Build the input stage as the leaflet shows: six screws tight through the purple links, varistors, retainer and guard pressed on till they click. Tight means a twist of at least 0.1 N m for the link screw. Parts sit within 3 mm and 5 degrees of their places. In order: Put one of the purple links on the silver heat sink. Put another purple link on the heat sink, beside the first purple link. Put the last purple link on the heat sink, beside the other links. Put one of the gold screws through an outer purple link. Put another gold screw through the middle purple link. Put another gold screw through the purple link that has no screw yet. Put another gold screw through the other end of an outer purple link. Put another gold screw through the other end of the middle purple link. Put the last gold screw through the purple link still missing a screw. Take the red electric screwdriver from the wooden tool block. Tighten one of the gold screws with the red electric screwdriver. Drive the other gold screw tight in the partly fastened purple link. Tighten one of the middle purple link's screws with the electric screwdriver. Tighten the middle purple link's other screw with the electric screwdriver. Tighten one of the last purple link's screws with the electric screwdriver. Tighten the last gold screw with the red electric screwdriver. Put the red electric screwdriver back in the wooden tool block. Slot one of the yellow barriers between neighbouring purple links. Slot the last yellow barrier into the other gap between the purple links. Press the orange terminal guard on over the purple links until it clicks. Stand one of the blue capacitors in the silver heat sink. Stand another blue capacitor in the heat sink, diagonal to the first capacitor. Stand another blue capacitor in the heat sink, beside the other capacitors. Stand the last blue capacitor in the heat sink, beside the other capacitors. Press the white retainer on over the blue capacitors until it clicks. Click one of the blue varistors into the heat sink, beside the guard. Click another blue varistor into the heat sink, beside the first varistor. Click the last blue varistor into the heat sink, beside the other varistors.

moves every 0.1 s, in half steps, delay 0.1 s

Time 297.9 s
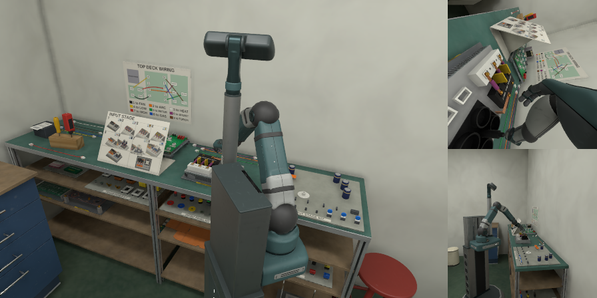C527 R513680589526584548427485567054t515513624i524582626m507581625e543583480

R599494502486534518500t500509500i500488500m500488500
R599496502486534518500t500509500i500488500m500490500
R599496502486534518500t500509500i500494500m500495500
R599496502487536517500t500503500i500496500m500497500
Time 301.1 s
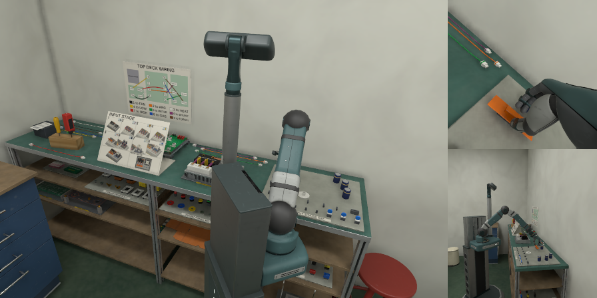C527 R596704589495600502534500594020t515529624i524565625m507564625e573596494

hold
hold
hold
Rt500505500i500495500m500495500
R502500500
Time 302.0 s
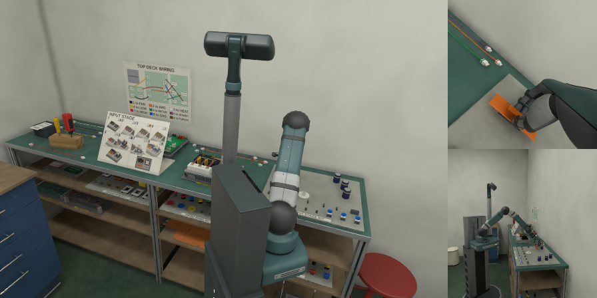C527 R596705589495600502534499594009t515534625i524558626m507558626e573597494

Rt500504498i500499499m500499499
Rt501509497i499498498m499498498
Rt501514496i499497498m499497498
hold
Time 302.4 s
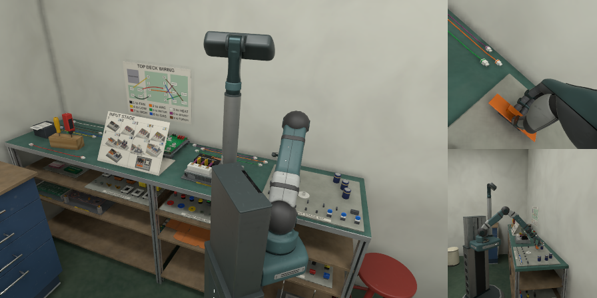C527 R596706589495600502534500594008t515534624i524558625m506557625e573597495

Ri499495499
Rt501511497m500495498
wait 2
R496480499
R488460494
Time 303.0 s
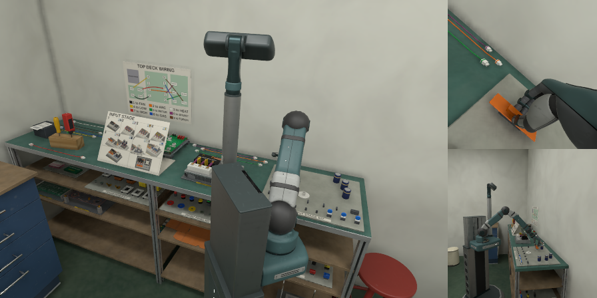C527 R596706589495600502534500594007t515535624i524558626m506557625e573596494

R462452478500494500500
R436458461500490500500
R417464451500486500500
R412464448498486500500
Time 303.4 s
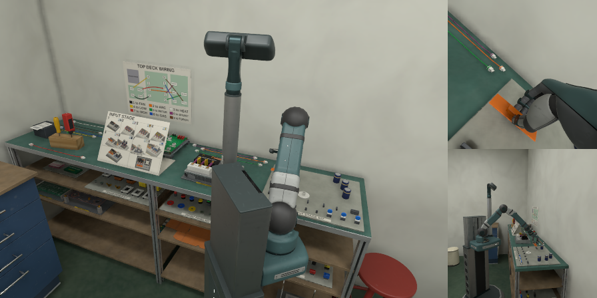C527 R587697584495600502530499595007t515535624i524558626m506557625e567588486

R410466447498484500500
R408466447498484500500
R408466447498482500500
R408464449498482500500
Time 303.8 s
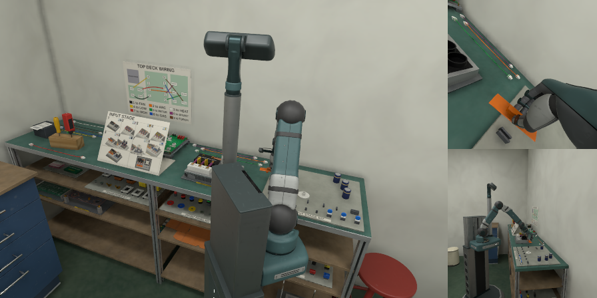C527 R569690573495600501519500598007t515535624i524558626m506557625e560580475

R407466449500480500500
R407466449500480500500
R418470453498482500500
R434476462498486500500
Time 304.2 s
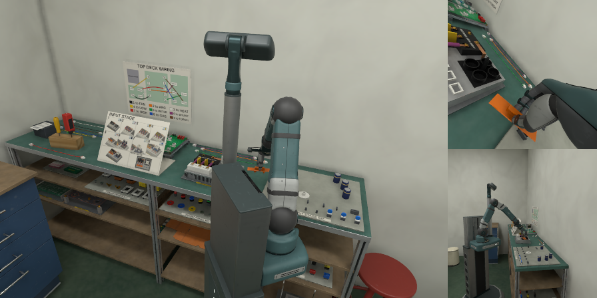C527 R552683562496600501506499600007t515535624i524558626m506557625e555575463

R458486477
hold
hold
R498500500500500500500
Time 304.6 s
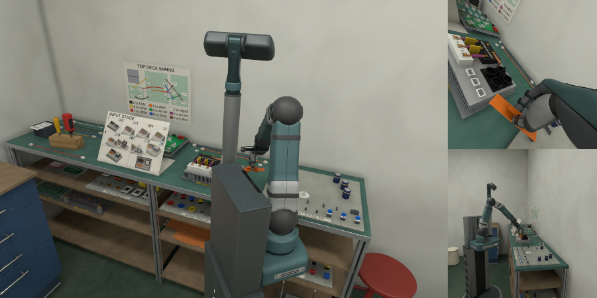C527 R545681558496600500501500600007t515535624i524558626m506557625e554574460

hold
B500500494
B500500483
B501500469
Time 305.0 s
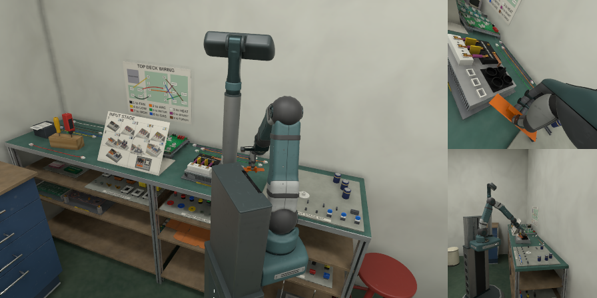C527 R546681558496600500502500600007t515535624i524558626m506557625e554574460

R502498500 B501500456
B501500445
R502500499 B500500435
B500500429
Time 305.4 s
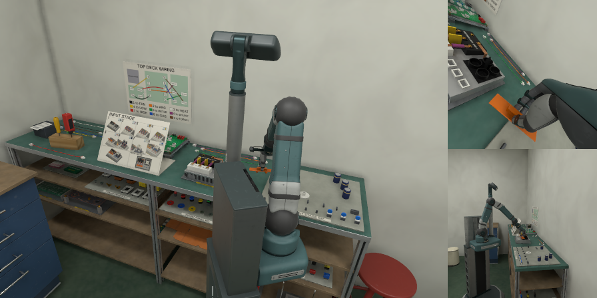C527 R563681556496600501515500599007t515535624i524558626m506557625e559574458

R502500499 B500500423
B501500420
Rt500510497i499494498 B501500418
B501500418
